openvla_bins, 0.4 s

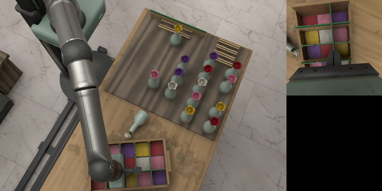R -62 289 992, 28 30 91, 7 94 -33, 2. Base. Camera 1946, 0 -33 -94

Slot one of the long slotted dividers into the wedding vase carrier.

128 128 128 128 128 128 37 128 128 128
